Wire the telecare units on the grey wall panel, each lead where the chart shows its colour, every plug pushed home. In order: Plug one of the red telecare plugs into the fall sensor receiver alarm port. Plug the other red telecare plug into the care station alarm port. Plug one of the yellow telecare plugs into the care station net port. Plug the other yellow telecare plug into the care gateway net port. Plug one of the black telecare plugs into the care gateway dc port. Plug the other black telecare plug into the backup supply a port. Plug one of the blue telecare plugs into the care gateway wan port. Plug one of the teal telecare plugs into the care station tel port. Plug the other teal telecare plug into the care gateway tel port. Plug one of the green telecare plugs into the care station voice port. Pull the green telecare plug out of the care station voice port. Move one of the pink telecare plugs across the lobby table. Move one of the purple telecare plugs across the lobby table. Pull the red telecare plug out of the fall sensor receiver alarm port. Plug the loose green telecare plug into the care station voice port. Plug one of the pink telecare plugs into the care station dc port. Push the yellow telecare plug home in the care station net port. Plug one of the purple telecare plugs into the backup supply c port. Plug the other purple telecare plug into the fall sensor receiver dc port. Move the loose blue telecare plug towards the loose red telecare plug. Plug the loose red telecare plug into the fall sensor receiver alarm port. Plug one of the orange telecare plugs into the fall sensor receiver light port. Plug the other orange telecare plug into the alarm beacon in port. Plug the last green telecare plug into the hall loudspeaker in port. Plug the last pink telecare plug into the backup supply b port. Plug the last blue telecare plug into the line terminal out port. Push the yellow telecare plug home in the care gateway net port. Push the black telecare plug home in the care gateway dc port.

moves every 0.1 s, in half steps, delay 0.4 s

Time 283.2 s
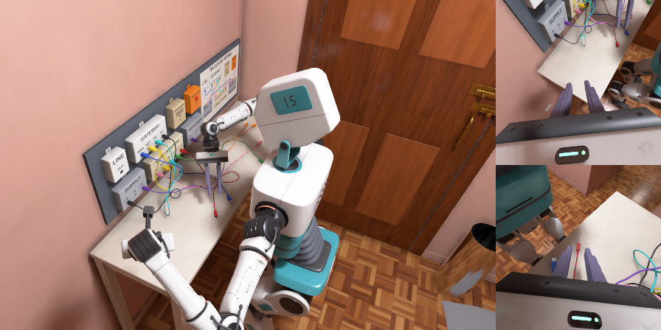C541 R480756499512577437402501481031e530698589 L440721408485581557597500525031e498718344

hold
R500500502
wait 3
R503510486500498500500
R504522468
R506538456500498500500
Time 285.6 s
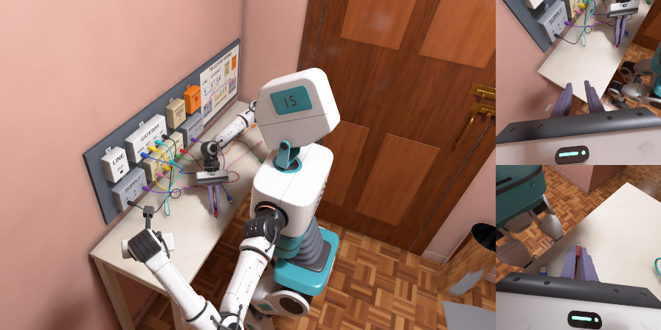C541 R482773489513577437402500479012e524707584 L440720408485581557597500525031e498718344

R500486500
R500470502e502476500
R500448508500504500500
R503432517500510500500
R507428536500520500500
R512430555500528500500
R514428564500534500500
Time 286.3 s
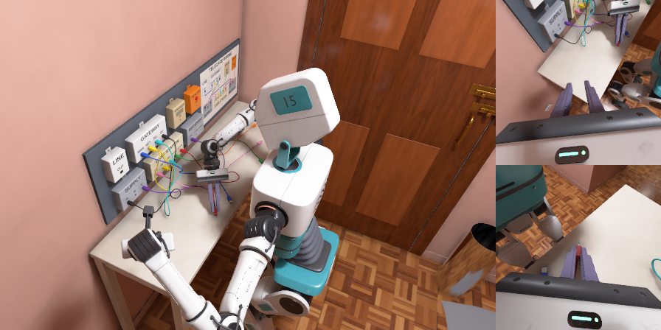C541 R482770489513577437402500479012e524705585 L440720408485581557597500525031e498718344

R514430566500534498500
R514432566500534498500
R512434565500536498500e589474523
R510442565500536500500e590482519
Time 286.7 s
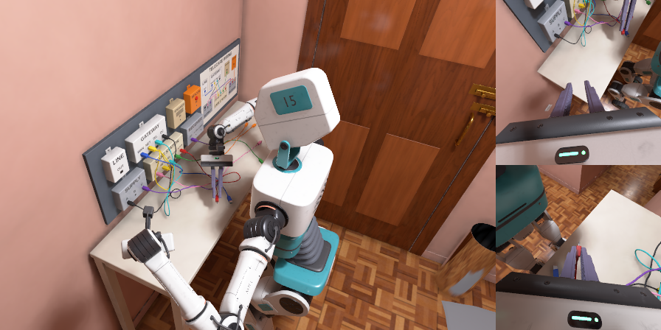C541 R484753498501577436400499497012e541695594 L440720408485581557597500525031e498718344

R508454563500536500500e581494513
R507464560500536498500e573500510
R507468558500536498500
R505470558500538500500
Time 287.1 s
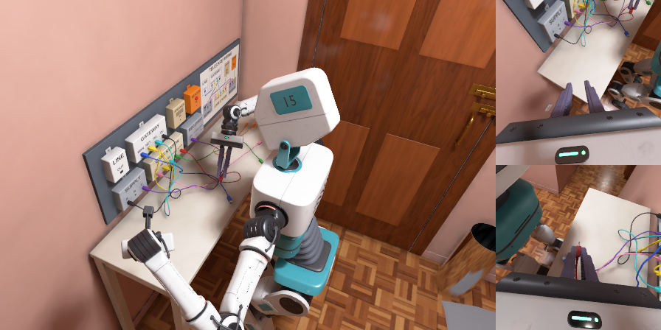C541 R487738513483577438403500525012e561690600 L440720408485581557597500525031e498718344

R505472558500538500500
R507472558500536500500
R505470558500536500500
R505470558500538498500
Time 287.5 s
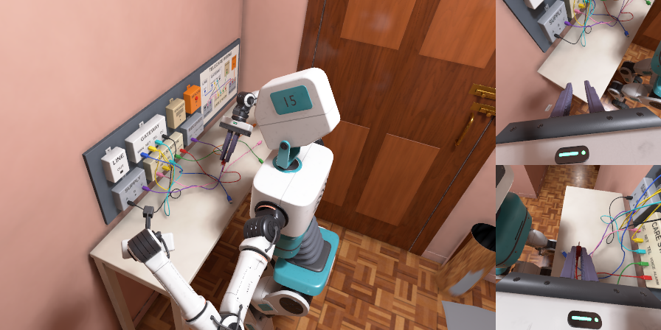C541 R488730525469577444412500548012e573690601 L440720408485581557597500525031e498718344

R505472558502538498500
R501480557502538500500
R496492554500538500500
R488504553500538500500
